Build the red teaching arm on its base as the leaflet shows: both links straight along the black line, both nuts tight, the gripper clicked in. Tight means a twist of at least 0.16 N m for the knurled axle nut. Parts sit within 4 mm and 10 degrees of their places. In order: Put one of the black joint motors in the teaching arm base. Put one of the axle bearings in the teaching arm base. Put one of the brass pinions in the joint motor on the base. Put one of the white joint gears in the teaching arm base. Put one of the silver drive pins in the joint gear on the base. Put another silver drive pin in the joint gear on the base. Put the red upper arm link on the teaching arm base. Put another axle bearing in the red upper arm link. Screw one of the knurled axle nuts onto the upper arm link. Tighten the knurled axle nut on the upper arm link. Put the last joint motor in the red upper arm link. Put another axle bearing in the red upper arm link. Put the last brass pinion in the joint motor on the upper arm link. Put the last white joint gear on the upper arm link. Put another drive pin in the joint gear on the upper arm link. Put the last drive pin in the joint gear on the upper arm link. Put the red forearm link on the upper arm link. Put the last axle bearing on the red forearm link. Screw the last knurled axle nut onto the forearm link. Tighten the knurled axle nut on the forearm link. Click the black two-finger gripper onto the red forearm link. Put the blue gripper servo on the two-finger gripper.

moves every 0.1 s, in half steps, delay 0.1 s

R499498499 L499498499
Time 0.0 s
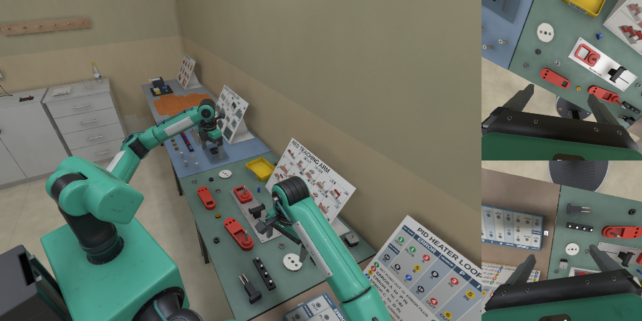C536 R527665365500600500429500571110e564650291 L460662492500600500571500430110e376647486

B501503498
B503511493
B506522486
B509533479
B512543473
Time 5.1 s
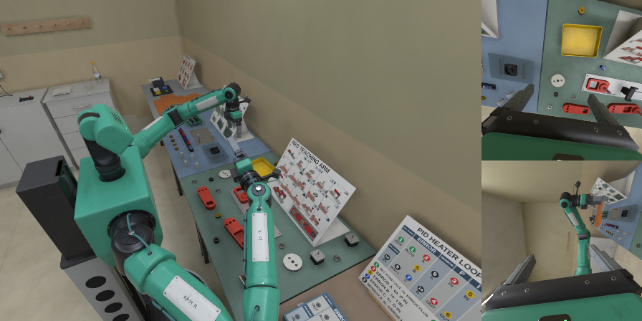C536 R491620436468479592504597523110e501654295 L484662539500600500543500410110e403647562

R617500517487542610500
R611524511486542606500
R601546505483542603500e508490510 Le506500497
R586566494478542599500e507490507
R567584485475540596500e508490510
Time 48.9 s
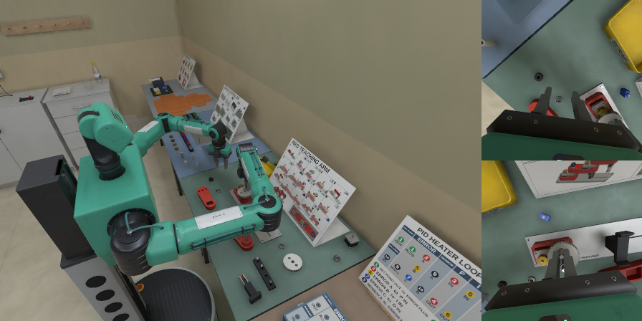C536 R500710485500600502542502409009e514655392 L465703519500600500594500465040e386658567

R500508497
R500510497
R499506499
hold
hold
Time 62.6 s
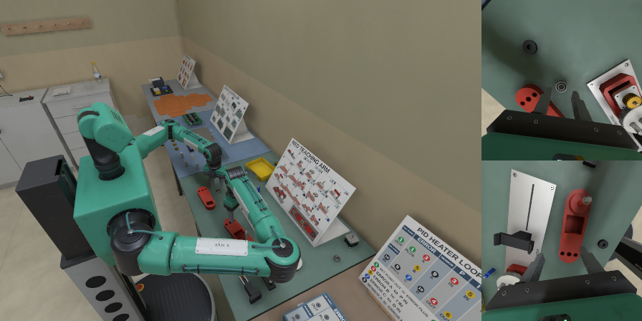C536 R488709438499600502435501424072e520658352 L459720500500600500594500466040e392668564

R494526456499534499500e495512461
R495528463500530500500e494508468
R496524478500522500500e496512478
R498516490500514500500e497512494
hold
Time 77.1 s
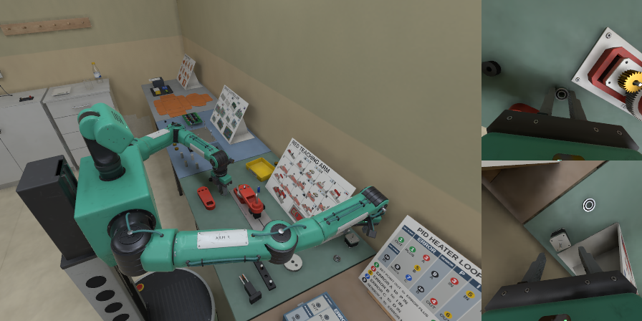C536 R605709415500598521400500498067e520655364 L466728496500600500571500430027e400672561

L499482499500498500500
L501464499500496500500e511478499
L510442495500494500500
L518428489500494500500
L534420480500492500500
L550420475500494500500
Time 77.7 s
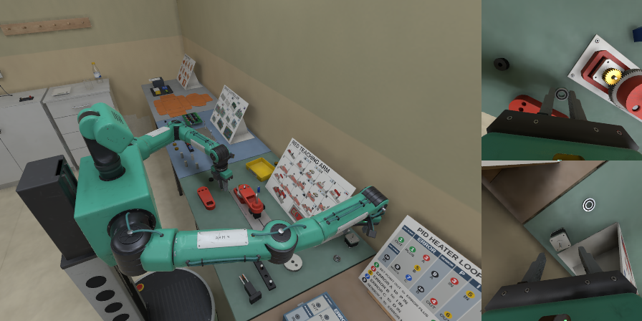C536 R605709415500598521400500498067e520655364 L468717495500600500574500433027e403667561

L564428468500494500500
L569438465500494500500
L573452464500494500500
L573464464500494500500
L561484469500494500500
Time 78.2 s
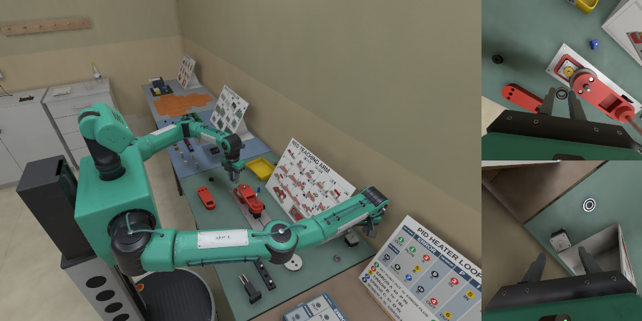C536 R605709415500598521400500498067e520655364 L485700487499600500578501437027e421660553

L546502476501494499500e541494470
L525514487500494497500
L510514495499494499500
L499510499499496499500
hold
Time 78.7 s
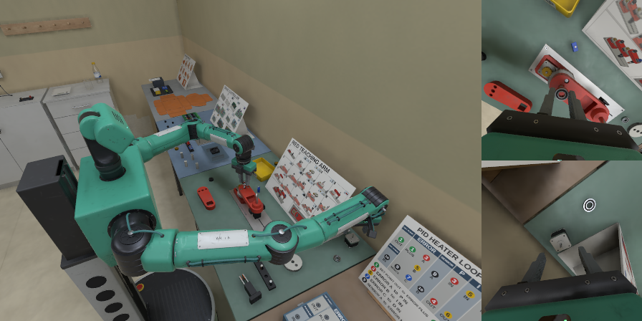C536 R605709415500598521400500498067e520655364 L496701482499600499581500441027e430659546

hold
hold
L499498501
L497500503500498500500
L497504503
L497508500
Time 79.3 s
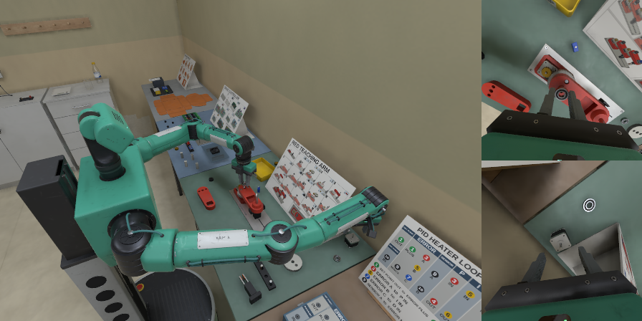C536 R605709415500598521400500498067e520655364 L496701482499600499582500442027e429659547

L497508500
L497510500
L497510500
L497508500
L497506500
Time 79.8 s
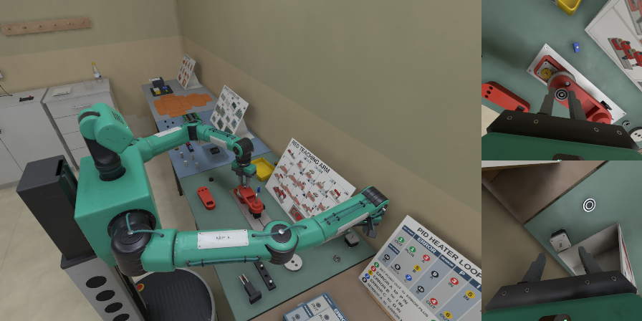C536 R605709415500598521400500498067e520655364 L495704483499600499582500443027e429661547

L499504499
L499504499
L497506500
L497510500
L499512501
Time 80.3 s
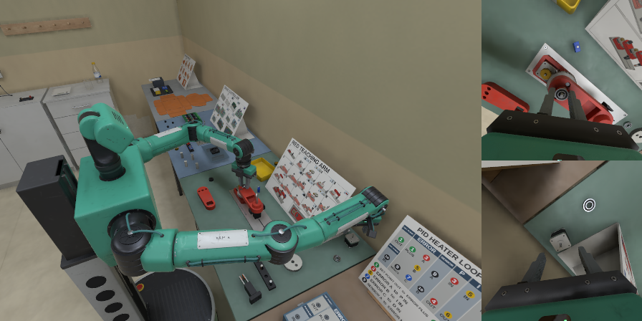C536 R605709415500598521400500498067e520655364 L495706482499600499582500443027e429662547

hold
hold
hold
L499502501500500500515
L499502501500500500509
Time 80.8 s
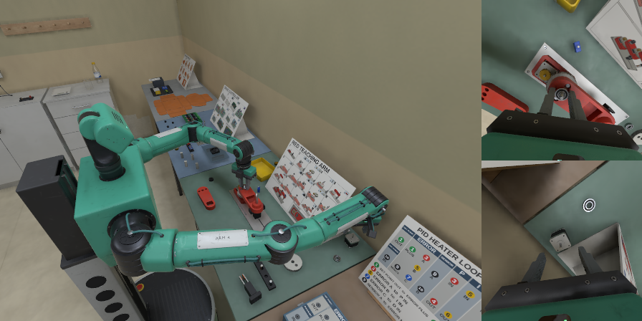C536 R605709415500598521400500498067e520655364 L495707482499600499582500443027e429663547

L497500500
hold
hold
hold
L499492499500498500500
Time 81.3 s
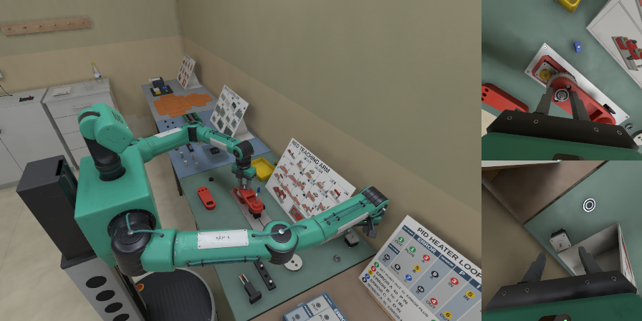C536 R605709415500598521400500498067e520655364 L495708482499600499582500443036e429663547

L495478493500496500500
L488470478500494500500
L474474455501492499500
L462486431500492500503
L453498415500492500500
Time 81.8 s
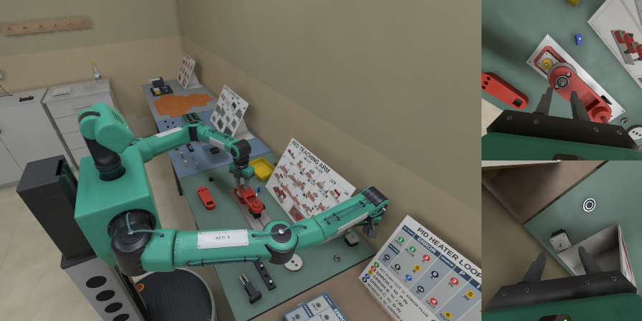C536 R605709415500598521400500498067e520655364 L492703476500600500585500447036e430661546

L447508404500492500500e536506466
L447514401500492500500
L447514401500492500500
L445518402500492500500
L447522404500492500500
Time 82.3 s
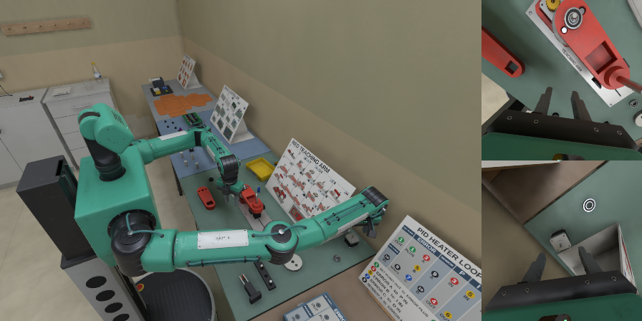C536 R605709415500598521400500498067e520655364 L480706451500600500588500453039e440663536

L448526405499492501500
L450528409499492501500
L452532416499492499500
L460530431499492499500
L469532448500492500500
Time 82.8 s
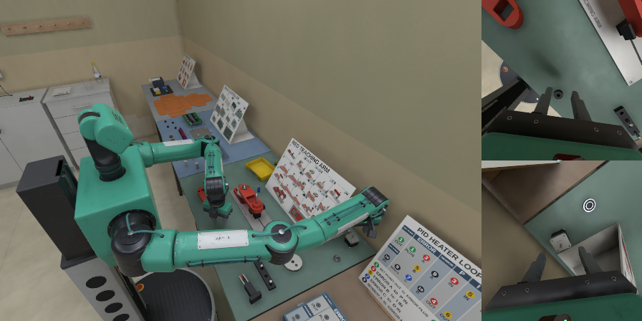C536 R605709415500598521400500498067e520655364 L468713428500600500592500460039e451670519

L480528466500492500500
L488524484500492500500
L494514495499494499500
L497506500499496499500
hold
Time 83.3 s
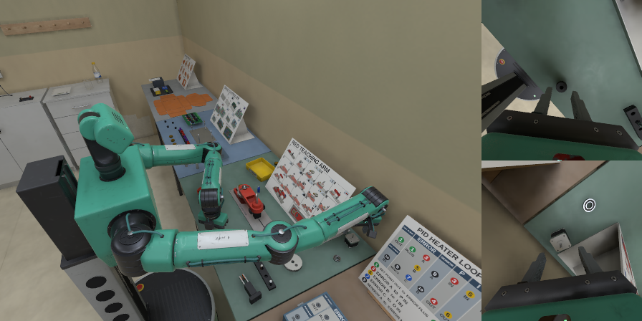C536 R605709415500598521400500498067e520655364 L464720421500600500594500466039e454675512

hold
hold
L497510500
L496524502
L496530502
L497528503
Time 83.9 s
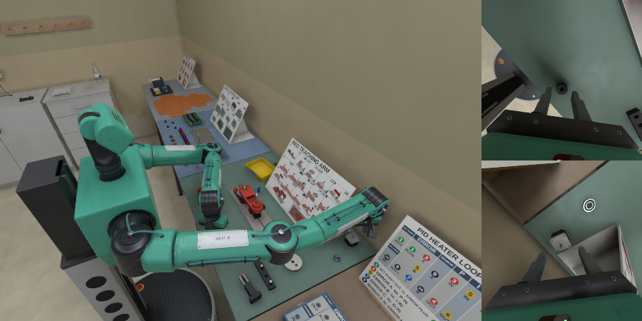C536 R605709415500598521400500498067e520655364 L464723421500600500594500466039e453677513

L499524501e494506503
L497518500
L497508500500502500500
hold
L499498501500500500500
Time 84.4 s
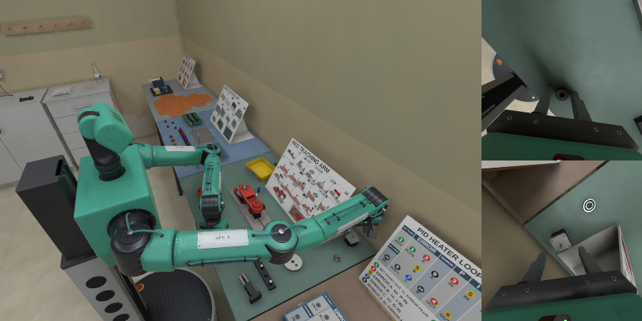C536 R605709415500598521400500498067e520655364 L464728421500600500594500466039e452679513

L497498500500500500461
hold
hold
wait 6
L497498503
hold
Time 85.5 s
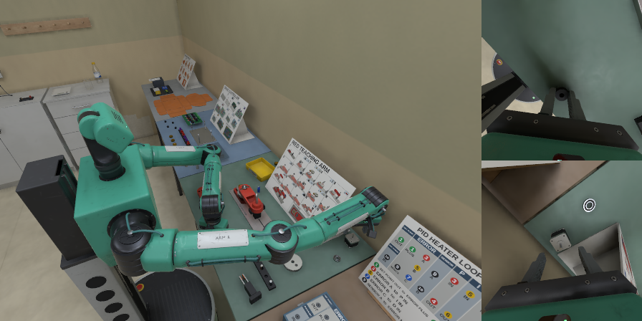C536 R605709415500598521400500498067e520655364 L464728421499600500594501465025e452679513

hold
hold
L500484503500494500500
L503468511500488500500
L514454529500484500500
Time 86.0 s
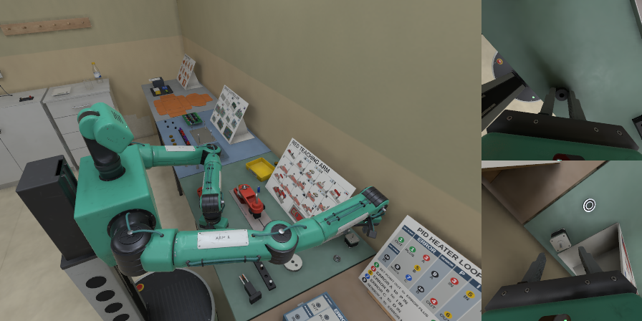C536 R605709415500598521400500498067e520655364 L464726422499600500595501468025e452679513

L524450548500486500500
L532452564500486500500
L533456570500486500500
L536458576500484500500
L538458577501486499500
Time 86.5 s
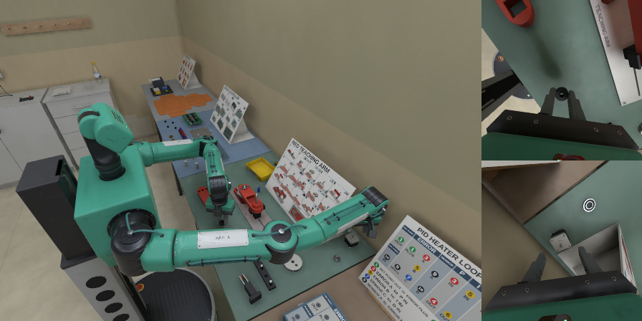C536 R605709415500598521400500498067e520655364 L472714436499600500598501481025e448672523

L538460577501486499500
L539464576500486500500
L539466579500484500500e468472544
L539466579501486499500
L539468579501486499500
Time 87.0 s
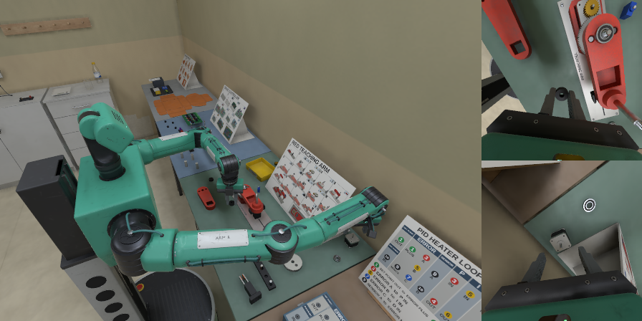C536 R605709415500598521400500498067e520655364 L482705456500600500600500494025e439666536

L539472579500486500500
L541476580500486500500
L538480577500486500500
L532492566503486500500
L524502551501484499500
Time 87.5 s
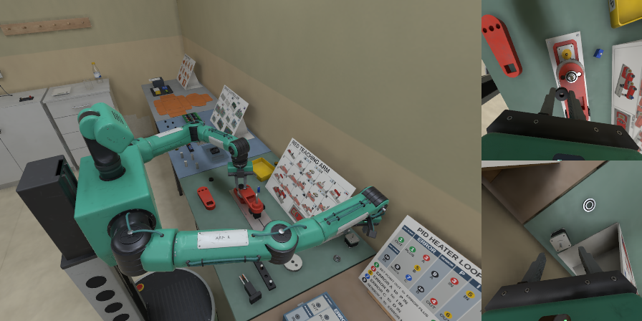C536 R605709415500598521400500498067e520655364 L492699477499600500600501507025e432661544

L514508529501486499500
L506512514500488500500
L500508503500492500500
hold
L497498500
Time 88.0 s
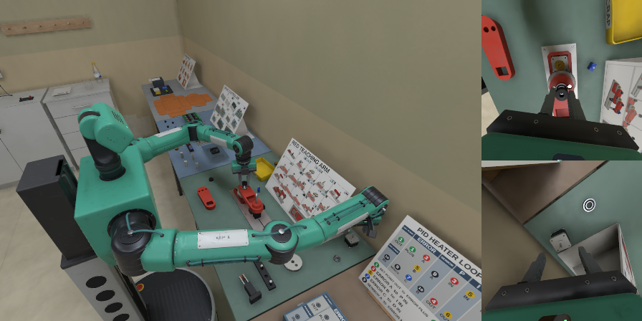C536 R605709415500598521400500498067e520655364 L495701482499600500599501517025e430662546

hold
hold
L499502499
L499504499
L497504500
L497504500
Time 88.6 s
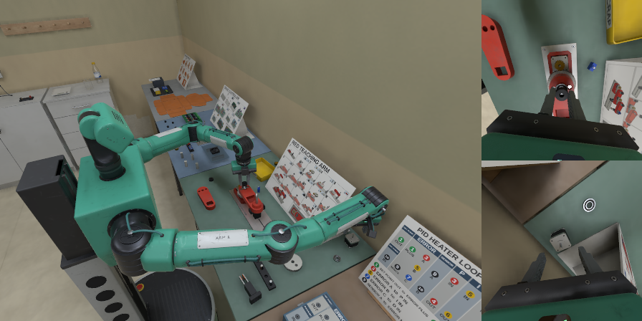C536 R605709415500598521400500498067e520655364 L495702482499600500599501517025e429662546

L497506500
L499506499
L497506500
L497506500
L497504500
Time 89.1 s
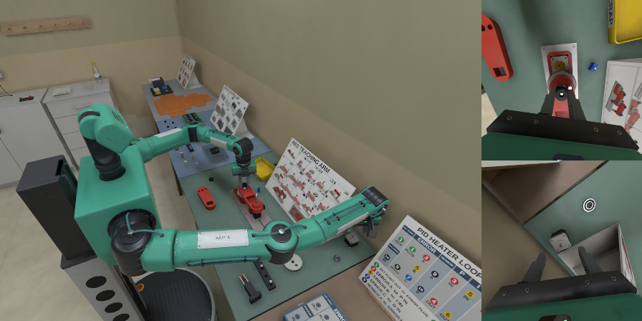C536 R605709415500598521400500498067e520655364 L495704482500600500599500517025e429663546

hold
hold
L497502500500542500500e503490500
L497502500500586500500
L497502500500608500500
L497502500500610500500
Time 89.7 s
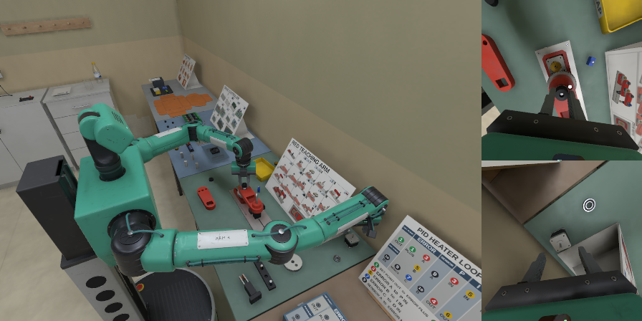C536 R605709415500598521400500498067e520655364 L495704482500600500599500488025e429662546

L497502500500612500500
L497502500500612500500e500494500
L497502500500612500500
L497502500500610500500
L497502500500610500500
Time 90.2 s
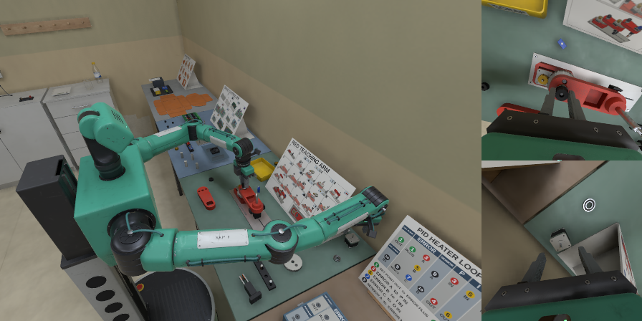C536 R605709415500598521400500498067e520655364 L495704482500600500545500411025e429660547

L497502500500610500500e504492498
L497502500500610500500
L497502500500610500500
L497502500500610500500
L497502500501610501500
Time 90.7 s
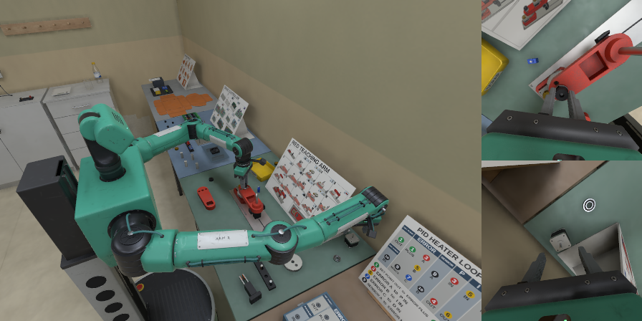C536 R605709415500598521400500498067e520656364 L495704482500600500451500413025e429659547

L497502500501610501500e501496499
L497502500500610500500
L497502500500610500500
L497502500500610500500e504492498
L497502500501610501500
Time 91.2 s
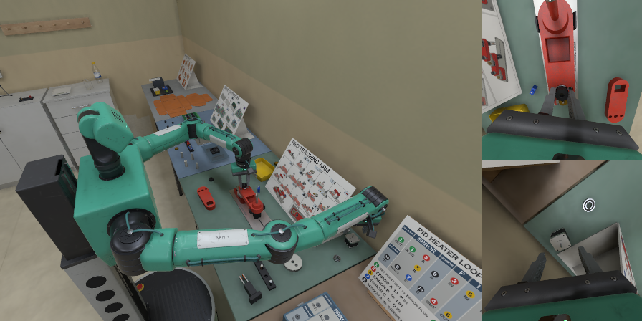C536 R605709415500598521400500498067e520655364 L495704482500600500400500492025e429658547

L497502500501610501500
L497502500500610500500
L497502500499610501500
L497502500499610501500e501496499
L497502500500610500500
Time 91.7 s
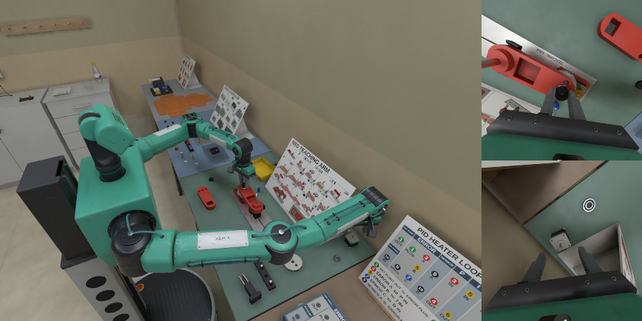C536 R605709415500598521400500498067e520656364 L495704482500600500438500579025e429656547

L497502500500610500500
L497502500500608500500
L497502500500608500500
L497502500500602500515
L497502500501566501509e501498499
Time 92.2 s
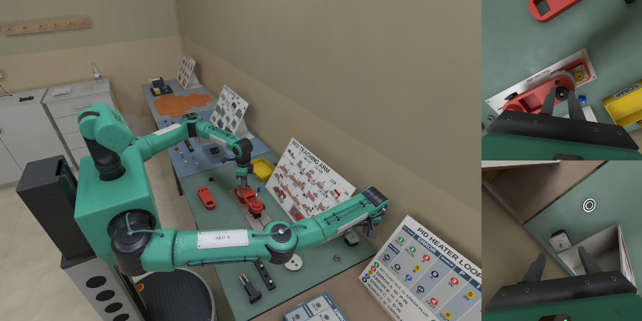C536 R605709415500598521400500498067e520655364 L495704482500600500531500595025e429656547

L497500500500520500500
L499498499500462500500
L497500500500416500500e504502498
L500496500500394500500
L497496500500392500500
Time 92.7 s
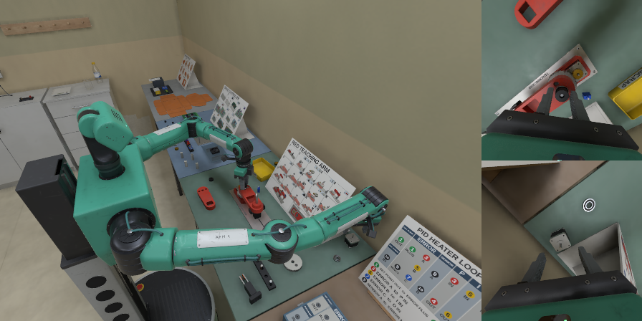C536 R605709415500598521400500498067e520655364 L495705482500600500531500595034e429655547

L499494499501392499500
L497500500501392499500
L497500500500392500500e501500499
L497498500499392499500
L497498500500392500500
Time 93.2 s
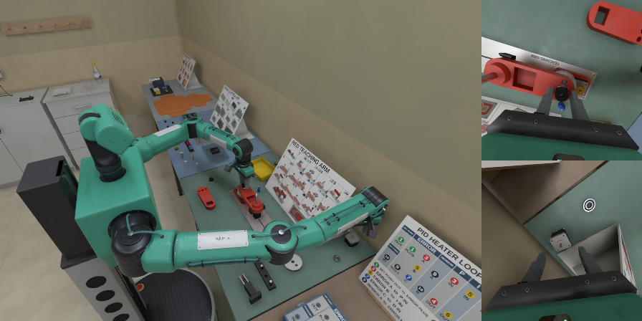C536 R605709415500598521400500498067e520656364 L495704482500600500439500579034e429656547

L497500500500392500500
L500498500500392500500
L499498499501390499500e503504497
L497498500501390499500
L497498500500392500500
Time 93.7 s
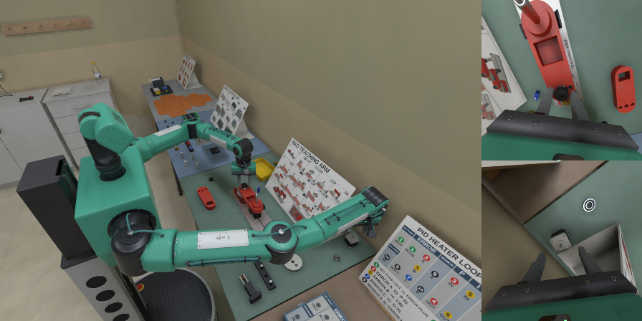C536 R605709415500598521400500498067e520655364 L495704482500600500400500494034e429658547

L497500500500392500500e501506499
L499498499500392500500
L499498499500392500500
L497498500500392500500
L497500500500392500500e501504499
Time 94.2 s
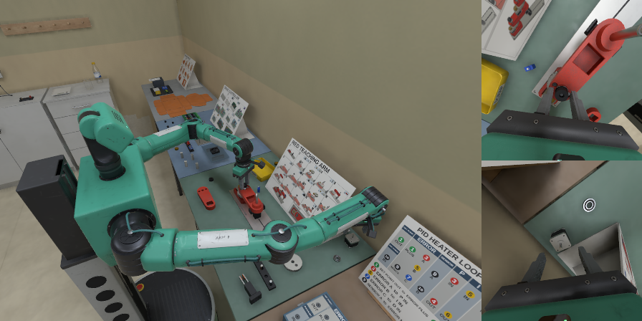C536 R605709415500598521400500498067e520655364 L495704482500600500449500414034e429659547

L497498500500392497500
L497498500501392499500
L497498500500392500500
L500498500499392499500e503506497
L500498500499392499500
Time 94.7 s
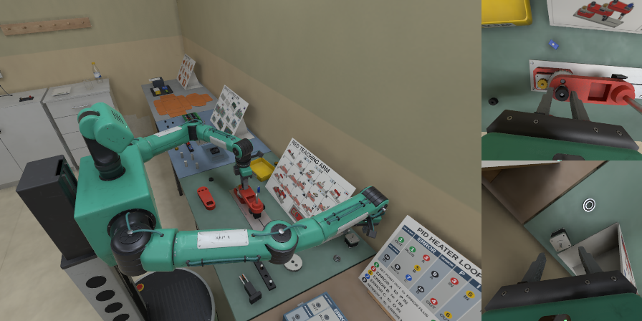C536 R605709415500598521400500498067e520655364 L495704482500600501542501409034e429661547

L497498500500390500500
L497498500500390500500
L497500500500392500500e504504496
L499500499501392499500
L499498499501392499500
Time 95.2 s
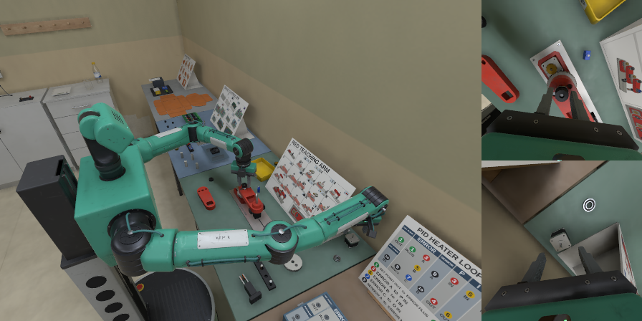C536 R605709415500598521400500498067e520655364 L495705482499600500599501484034e429662546

L496498499500400500500
L497498500499436499500
L497498500500474500500
hold
L499498499500500500466
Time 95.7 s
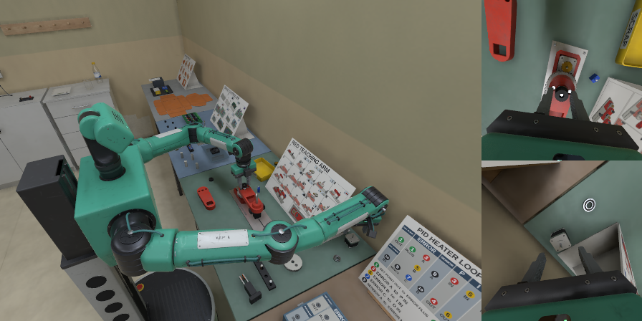C536 R605709415500598521400500498067e520655364 L495704482500600500587500550034e429664546

hold
hold
hold
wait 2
L497498500501544499500
L497500500500586500500e503488500
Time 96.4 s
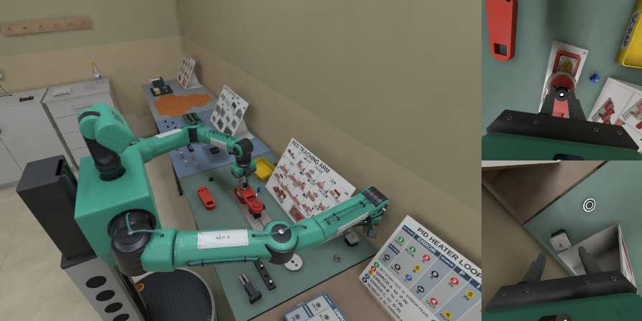C536 R605709415500598521400500498067e520655364 L495704482499600500587501550025e429664546

L497500500500608500500
L497500500500608500500
L497498500500608500500
L497498500500608500500
L497498500500608500500e500494500
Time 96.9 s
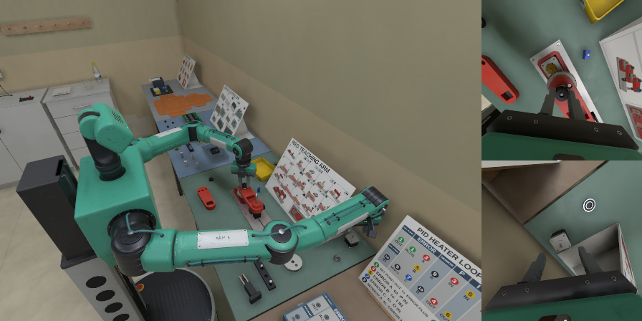C536 R605709415500598521400500498067e520655364 L495704482500600500594500465025e429662546

L497498500500608500500
L497498500500608500500
L497498500500610500500
L497498500501608501500e503492500
L497500500501608501500
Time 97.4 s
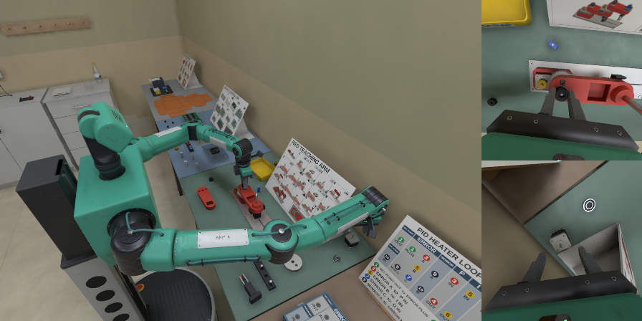C536 R605709415500598521400500498067e520655364 L495704482500600500524500403025e429661547

L497498500501608501500
L497498500500610500500e501494499
L497498500500610500500
L497498500501608501500
L497498500501608501500
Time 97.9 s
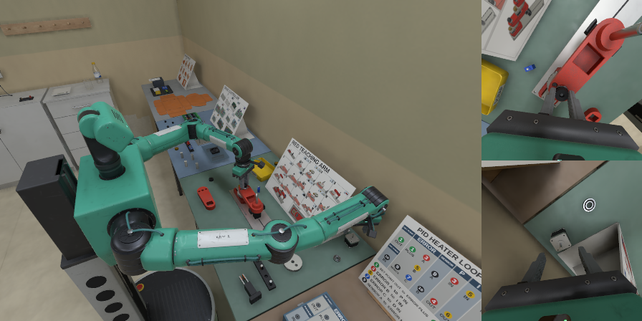C536 R605709415500598521400500498067e520655364 L495704482500600500433500426025e429659547

L497498500500608500500e504490498
L497498500500610500500
L497500500500610500500
L497500500500608500500
L497498500501608501500
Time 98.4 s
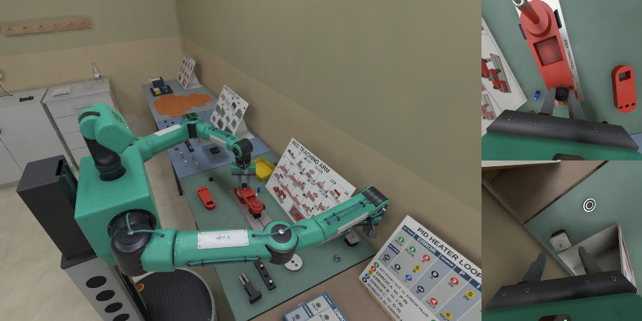C536 R605709415500598521400500498067e520655364 L495705482500600500401500514025e429657547

L497498500501608501500
L497498500500608500500e501496499
L497498500500608500500
L497498500501608501500
L497498500501610501500
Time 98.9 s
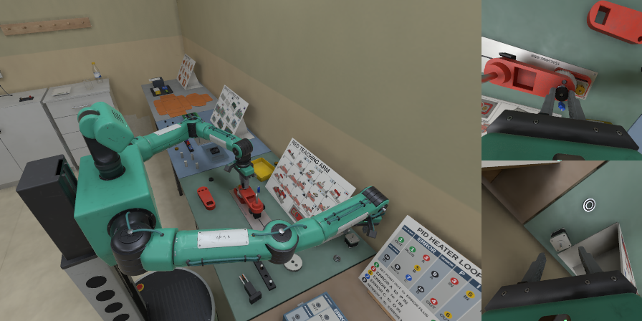C536 R605709415500598521400500498067e520655364 L495705482500600500455500590025e429656547

L497500500500610500500e506492497
L497500500500608500500
L497500500501600501515
L497498500501566501509
L497498500500526500500
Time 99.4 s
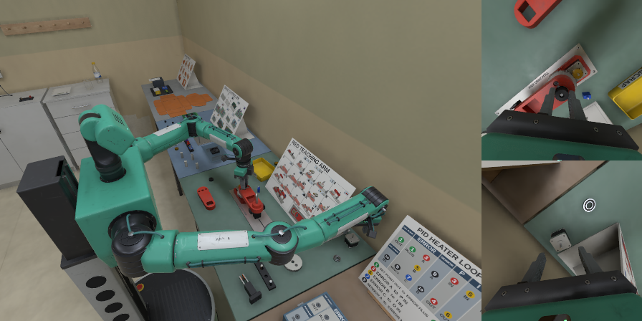C536 R605709415500598521400500498067e520656364 L495705482500600500547500588037e429655547

hold
L497498500500492500500
L497498500500456500500
L499498499500418500500
L500500500500396500500e501502499
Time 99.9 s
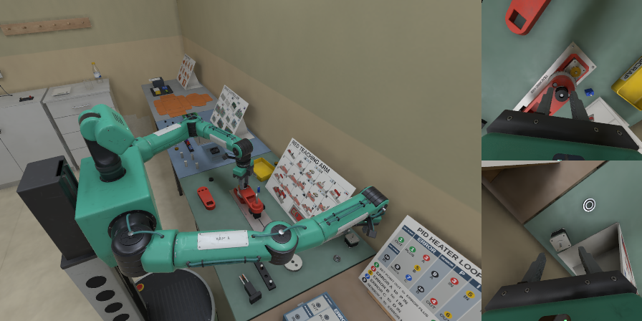C536 R605709415500598521400500498067e520656364 L495705482500600500547500588034e429655547

L497500500500392500500
L497498500501392499500
L497498500501392499500
L499498499500392500500e500504500
L497498500500392500500
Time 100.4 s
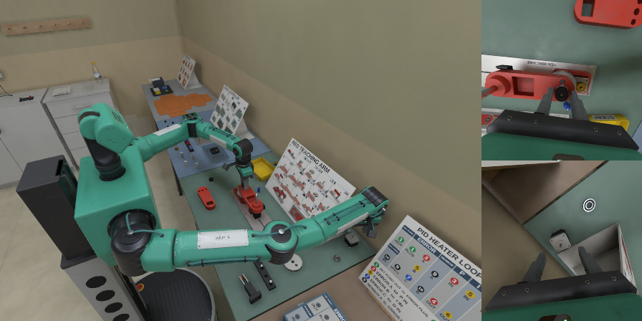C536 R605709415500598521400500498067e520655364 L495705482500600500456500590034e429656547

L497498500500390500500
L497500500501392499500
L499498499501392499500e500506500
L499498499500392500500
L499498499500392500500
